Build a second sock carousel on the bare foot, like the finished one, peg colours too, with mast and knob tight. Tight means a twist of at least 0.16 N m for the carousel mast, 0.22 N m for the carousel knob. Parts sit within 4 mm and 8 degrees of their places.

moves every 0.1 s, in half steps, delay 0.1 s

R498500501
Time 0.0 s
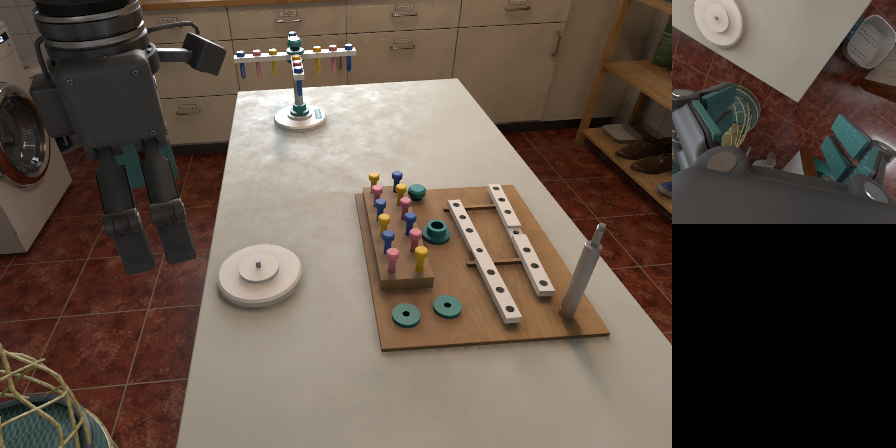C538 R464564331500600500536500407112e397498231

R498504501
R498516501e500518500
R499534503e500534500
R501548502e501544502
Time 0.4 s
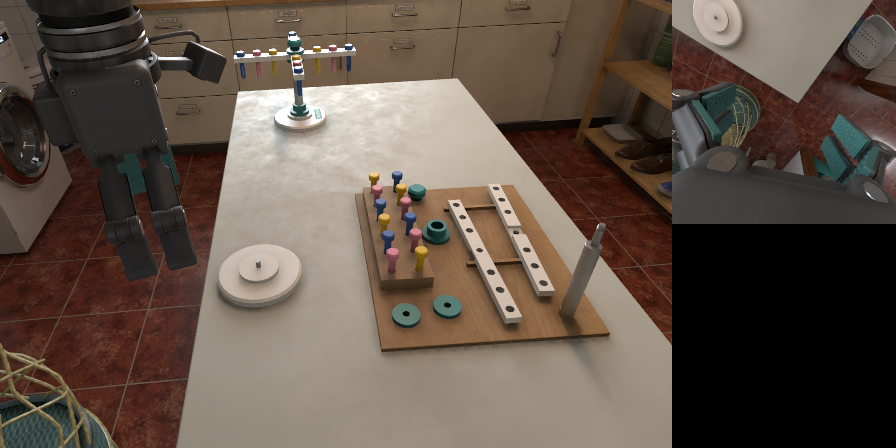C538 R463568331500600500536500407112e397502231

R500552500e500544500
R498548501e500544500
R498540501e500542500
R498538501e500542500
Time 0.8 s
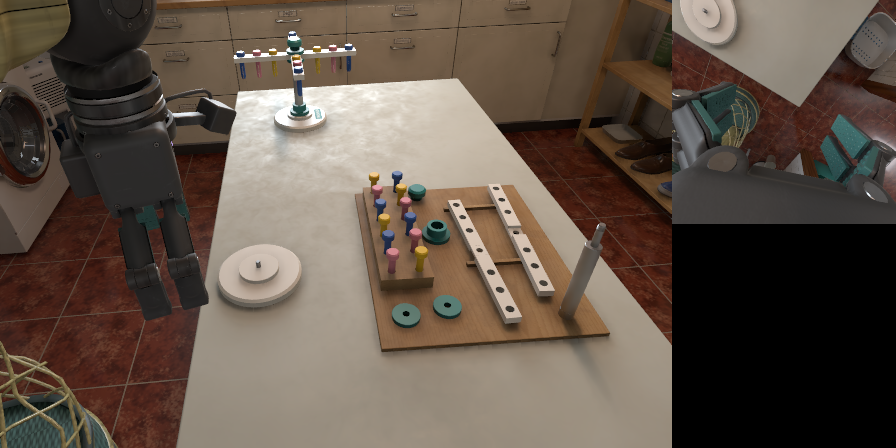C538 R463579331500600500537500407112e397512231

R500532500e500540500
R500518500e498530501
hold
hold
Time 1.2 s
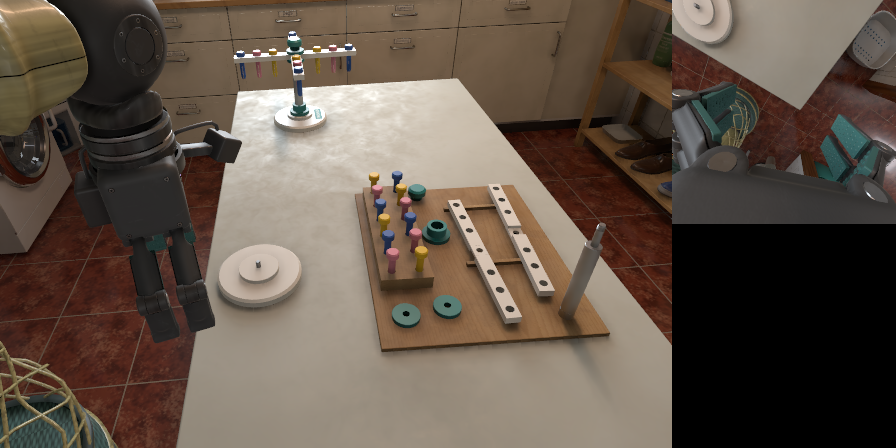C538 R464583330500600500536500407112e396518231

hold
hold
hold
B504500497
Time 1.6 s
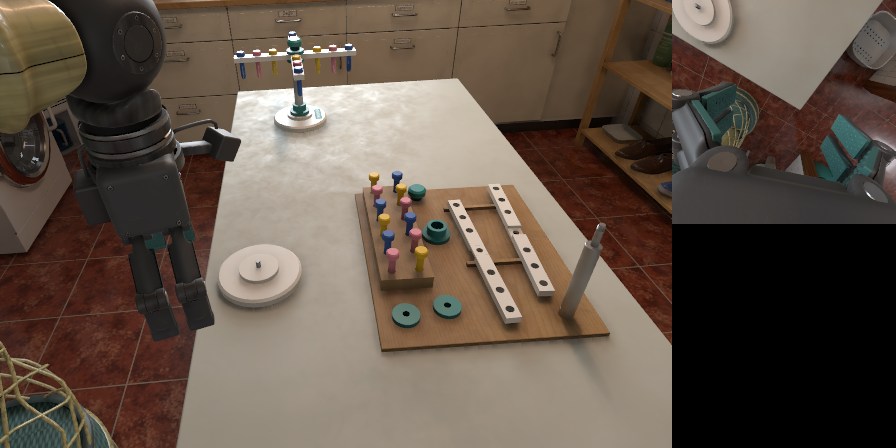C538 R464583331500600500536500407112e396518231

B515500489
B529499478
B541499469
B550498463
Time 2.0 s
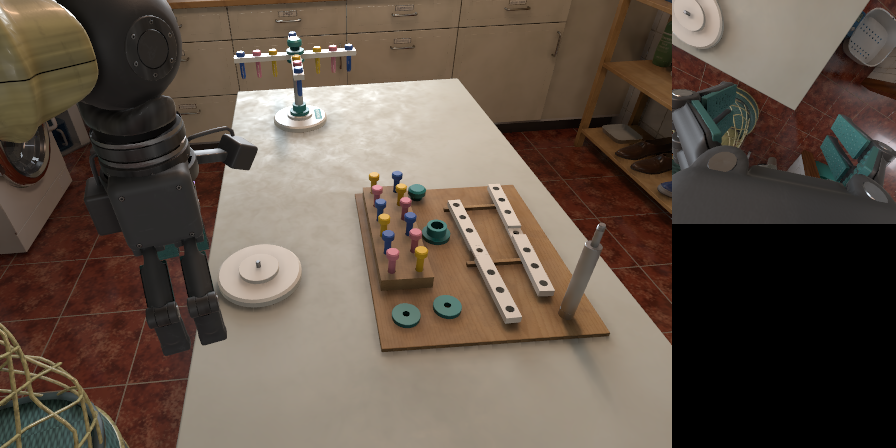C538 R469583325500600500532500405112e398518229

R500500500 B556498457
B560498455
B557498458
B553498460
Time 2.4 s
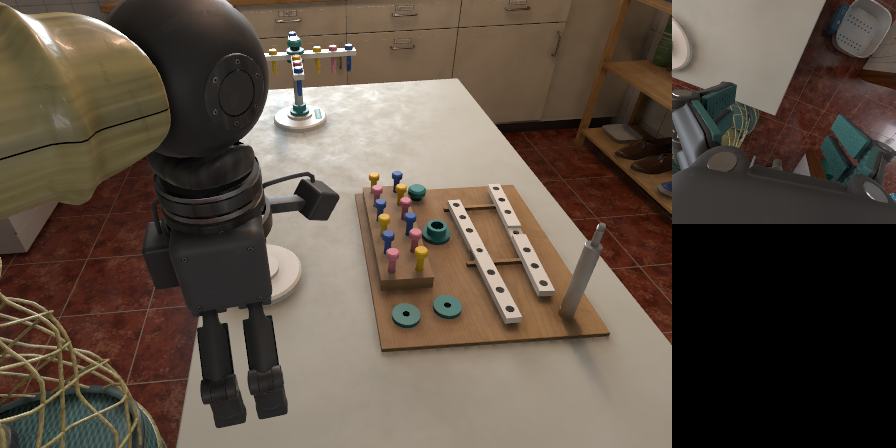C538 R488584307500600500518500402112e403518222

B544498467
B531499477
R497498502 B516500490
R496496505
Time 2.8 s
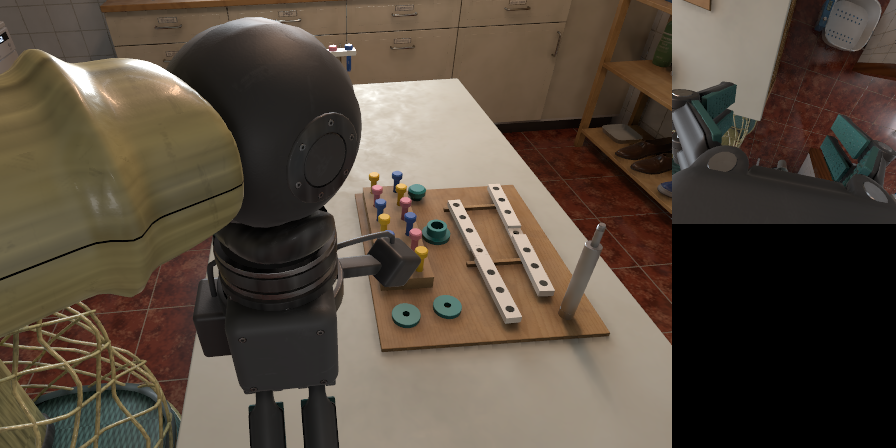C538 R496584297499600501511501401112e404518219

hold
hold
hold
hold
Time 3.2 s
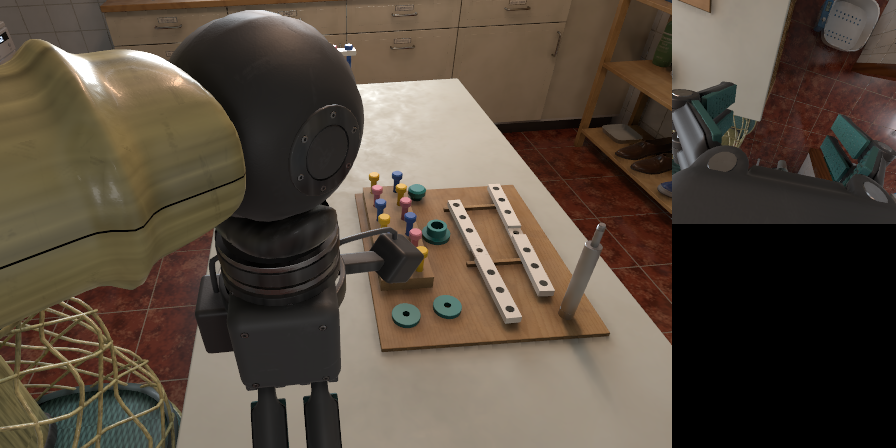C538 R496583297500600500511500401112e405518219

hold
hold
R507504519
R516510539500500500460
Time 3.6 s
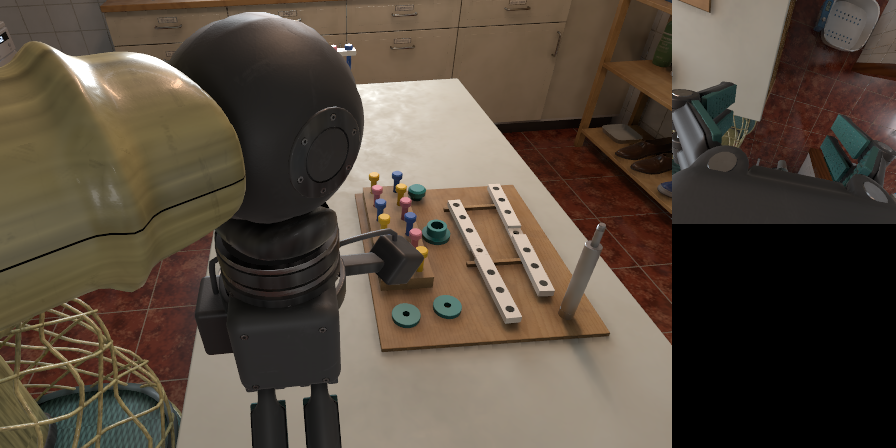C538 R496584298500600500511500401112e406517220

R525514562500500500460
R530516580500500500460e561460553
R534520591500500500460e572462564
R537522596500502500474e573464571
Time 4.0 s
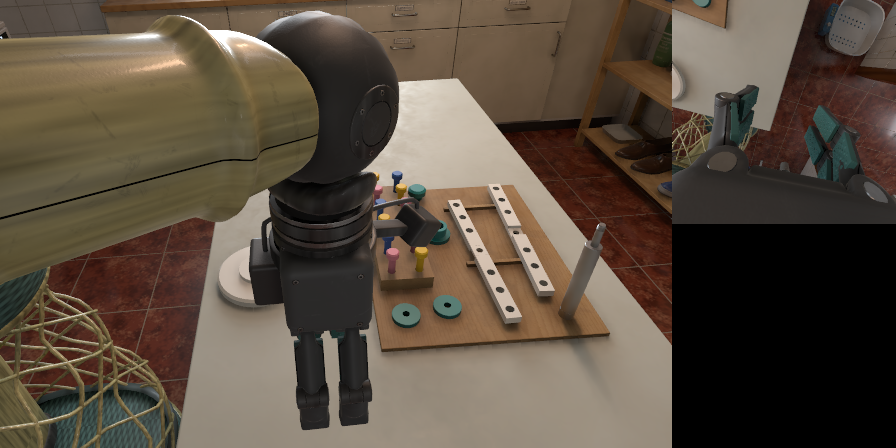C538 R503588314499600500511500401057e419508231

R537522596e572468572
R537520596e571474574
R538520598e569480575
R538524598e567484579
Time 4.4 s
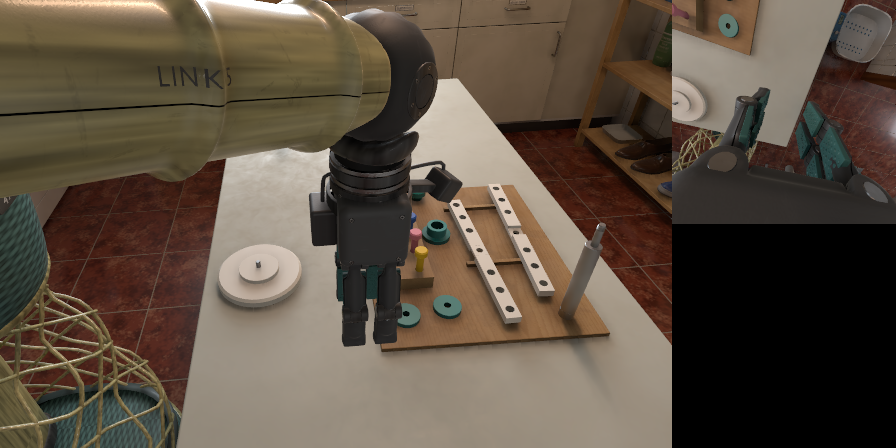C538 R510592332499600499510500400047e432503244

R539522595501502497500e563488581
R539522595e562494582
R537520596e559500581
R537522596e557502582
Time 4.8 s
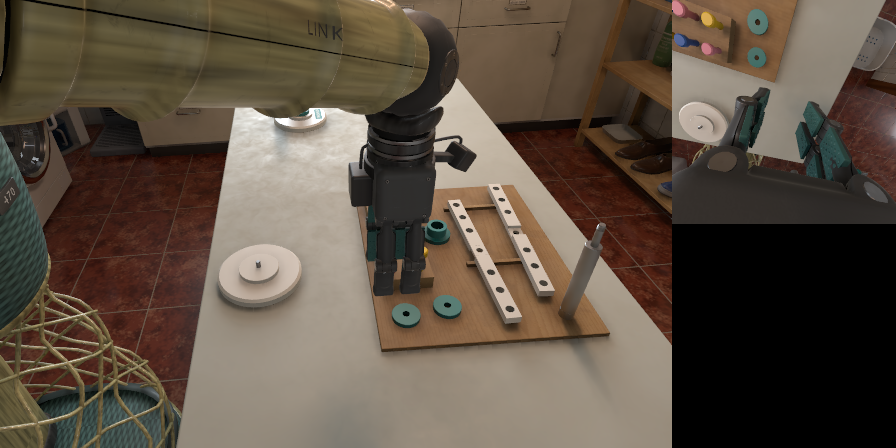C538 R520598356499600499509499400047e450500267

R537522596e554506584
R539522595502502499500e549510585
R537522596e548514586
R537520596e545516585
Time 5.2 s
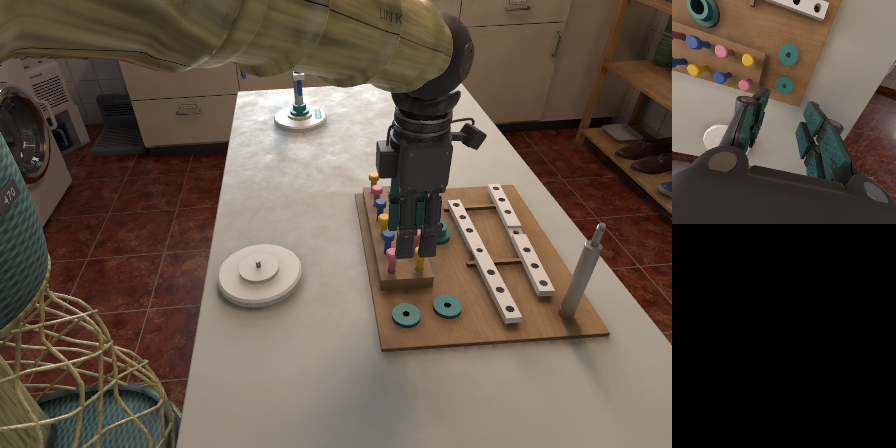C538 R528603377499600500508500400047e462502287

R538522593e541520587
R539522595501502497500e540524588
R539524595e537530587
R537524592
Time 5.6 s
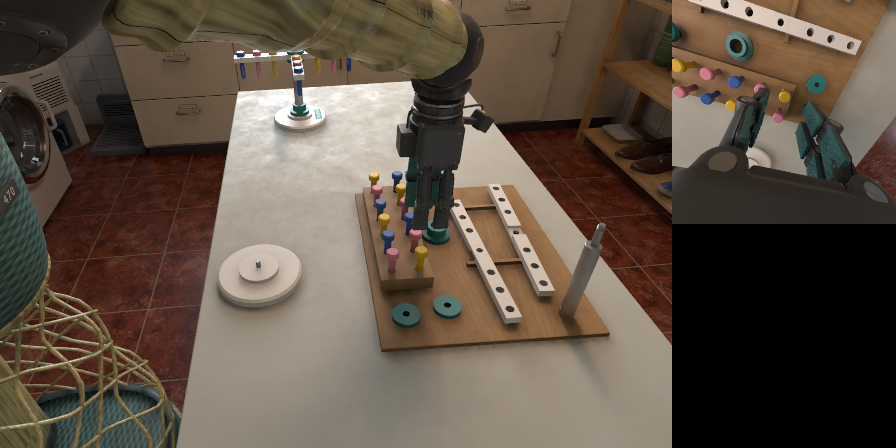C538 R536608397499600499507499400047e471508307

R534528587
R531530577
R525536562e523538559
R521538548e520540546
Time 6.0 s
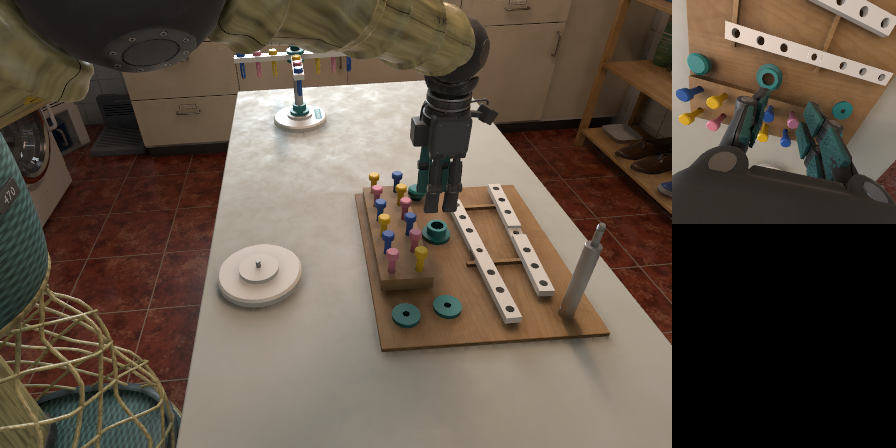C538 R542614413499600499507499400047e475513321

R516542532
R510542522
R506534510
R500530504
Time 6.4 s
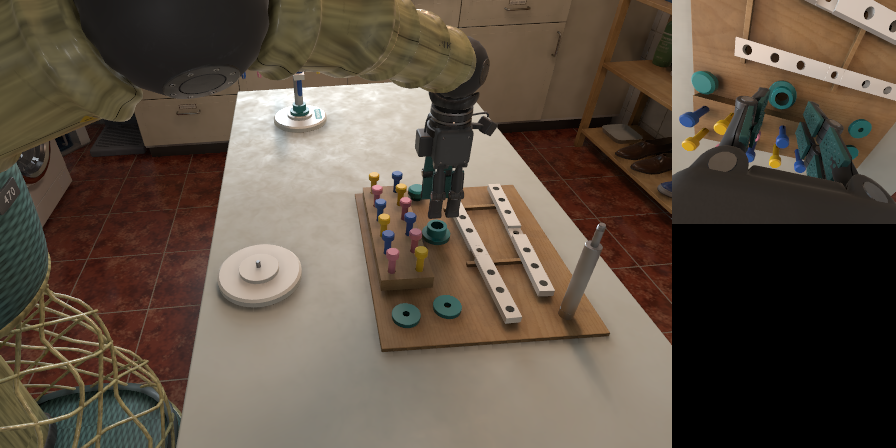C538 R545624420500600500507500400047e479522330

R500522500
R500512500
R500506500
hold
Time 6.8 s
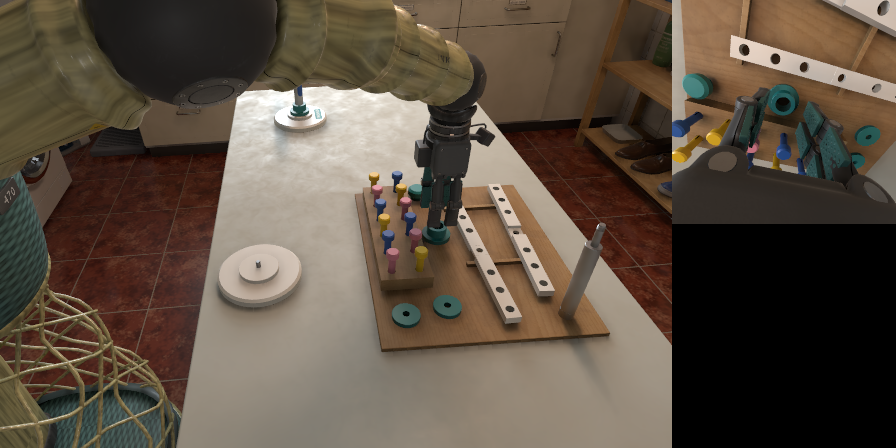C538 R545628420500600500507500400047e480523331

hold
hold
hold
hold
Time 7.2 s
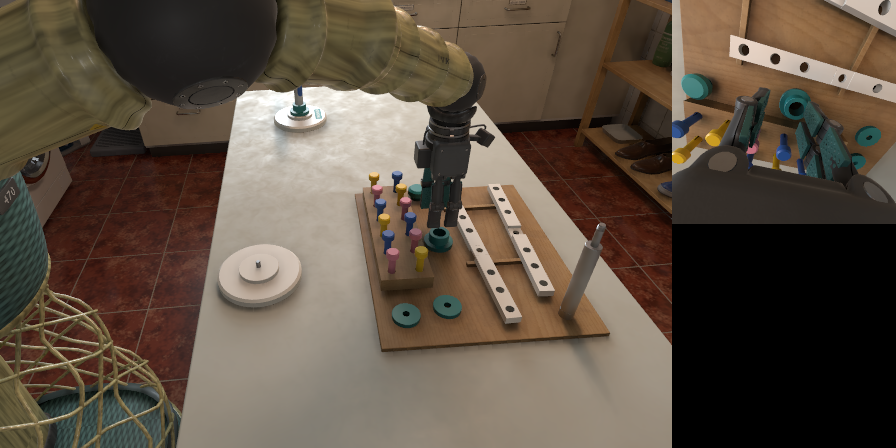C538 R545628420500600500507500400047e480523331

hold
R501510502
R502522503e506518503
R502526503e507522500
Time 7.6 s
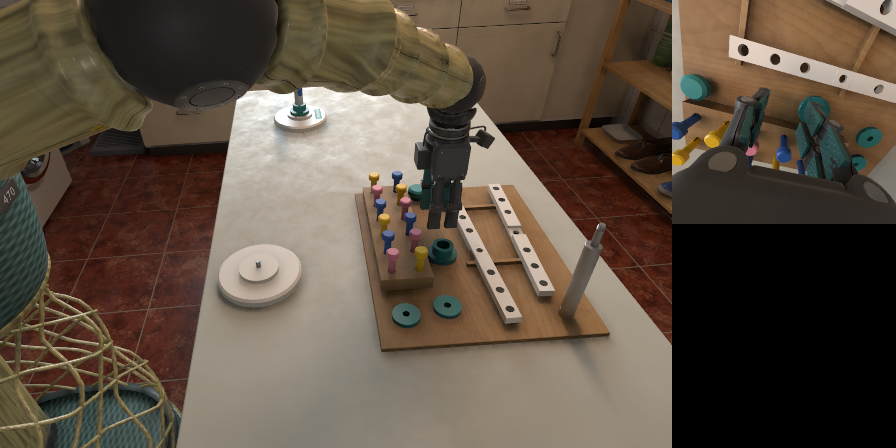C538 R545629420500600500507500400047e480523331

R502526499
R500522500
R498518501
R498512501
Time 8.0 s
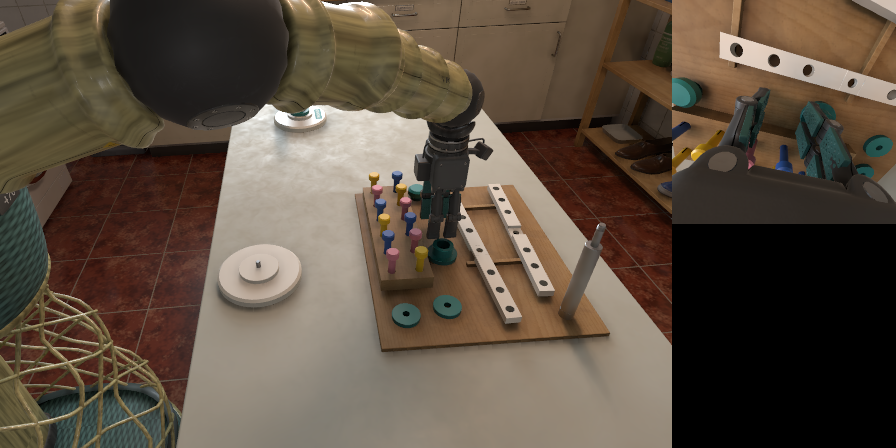C538 R546635420500600500507500400047e481528332

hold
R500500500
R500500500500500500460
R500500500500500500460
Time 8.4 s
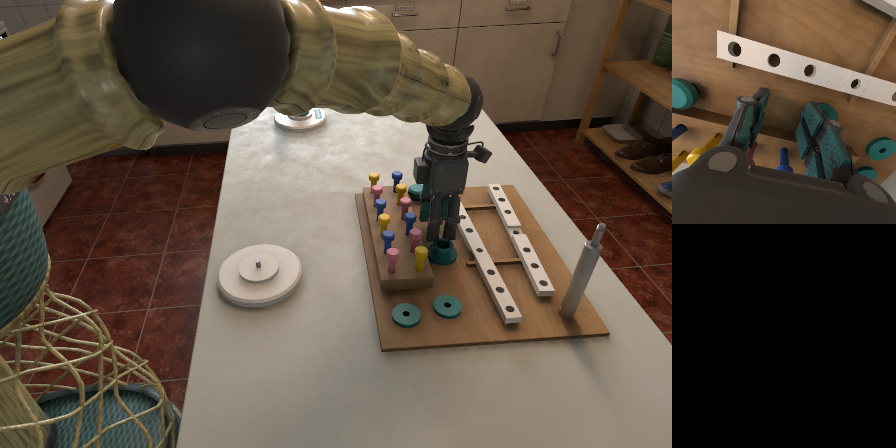C538 R546636420500600500507500400047e481528332

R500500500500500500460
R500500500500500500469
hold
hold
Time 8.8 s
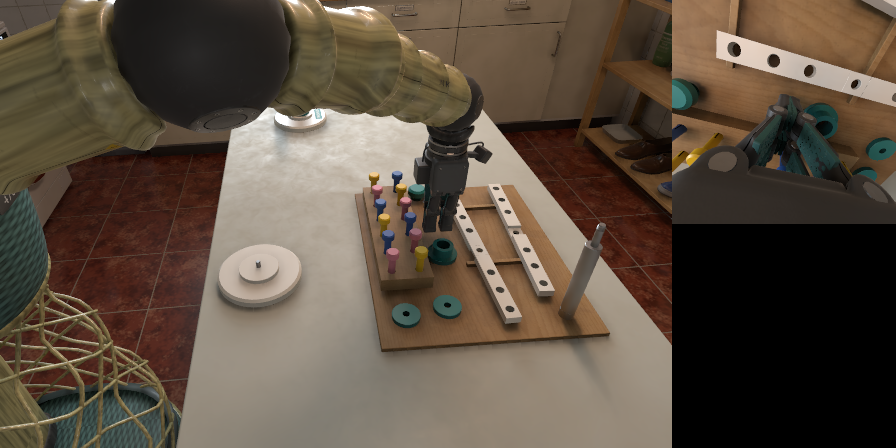C538 R546636420500600500507500400000e481528332

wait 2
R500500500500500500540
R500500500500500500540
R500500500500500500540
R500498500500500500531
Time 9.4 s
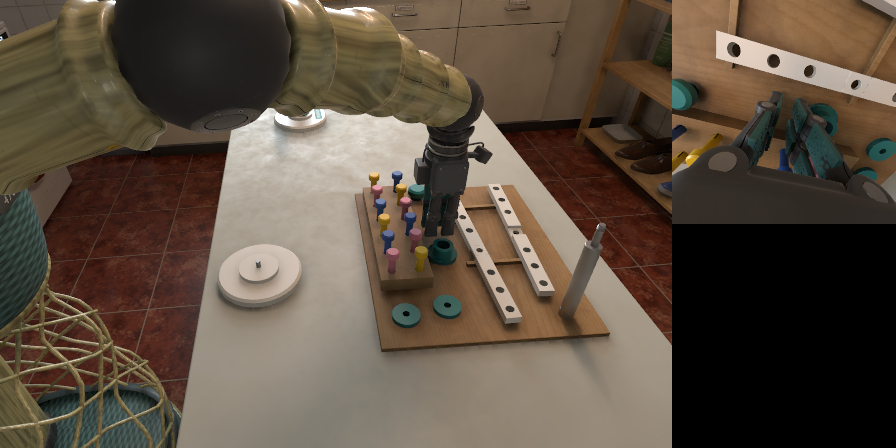C538 R546636420500600500507500400030e481528332

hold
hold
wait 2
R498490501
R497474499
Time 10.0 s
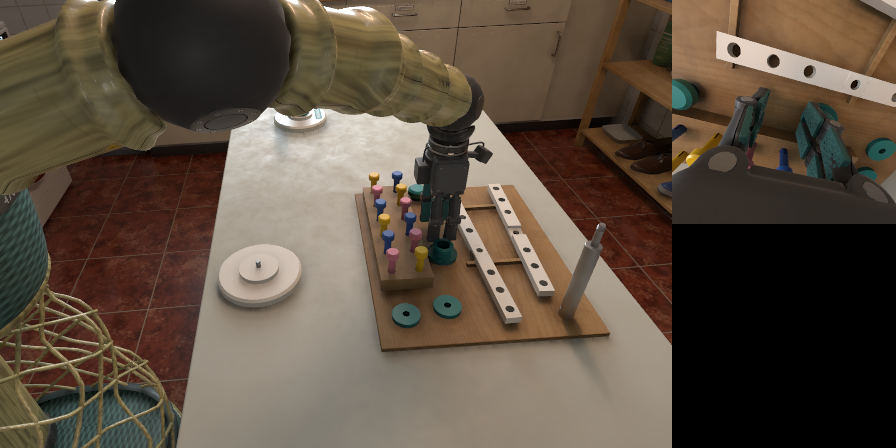C538 R546636420500600500507500400048e481528332

R497466499
R497470499
R499482498
R500488500
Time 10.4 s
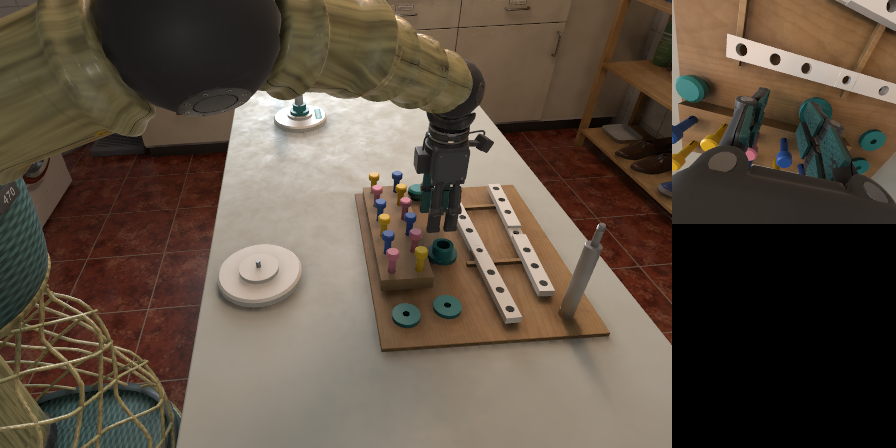C538 R545630420500600500507500400048e480524331

R498490501
R498492501
Re501504495
hold
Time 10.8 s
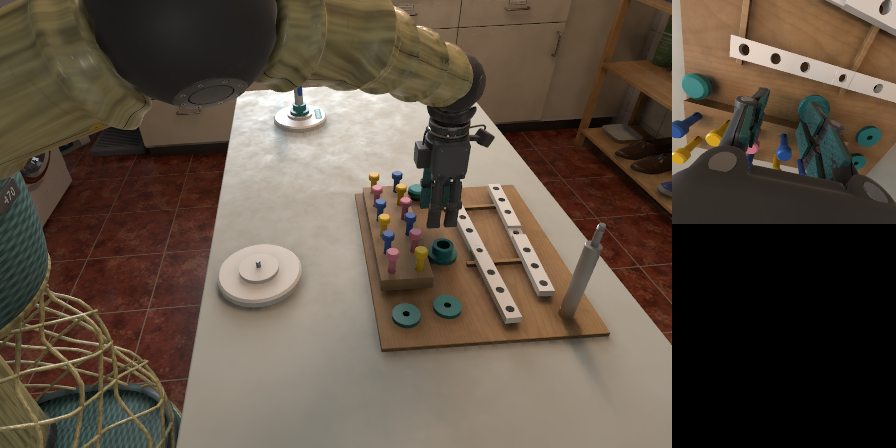C538 R545628420500600500507500400048e480523330

hold
hold
hold
hold
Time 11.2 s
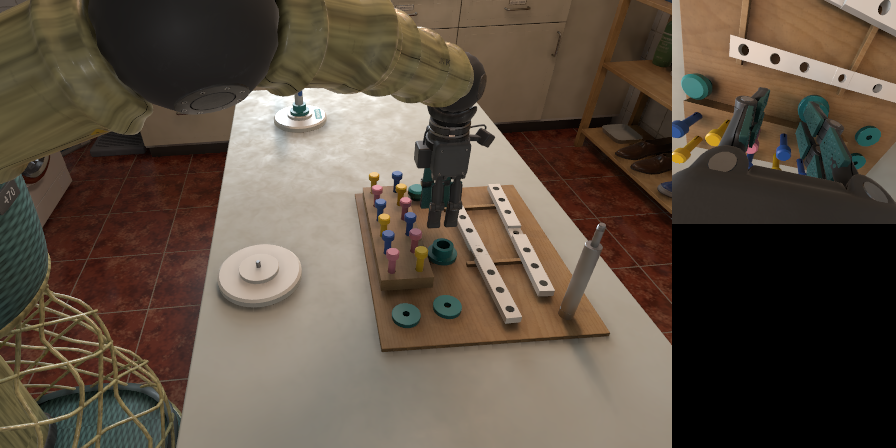C538 R545628420500600500507500400048e480524330

R500480500
R500458500
R499438498
R499434494e489472485
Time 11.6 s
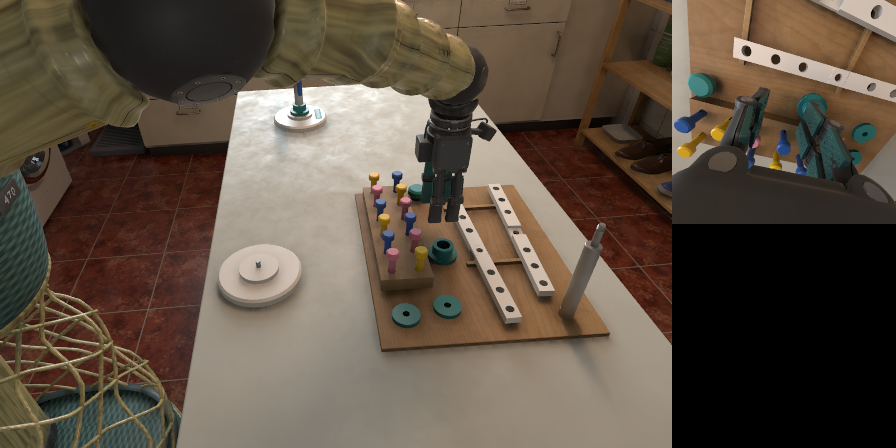C538 R545622420500600500507500400048e478519330

R500444479
R502466464
R504488456
R504508456
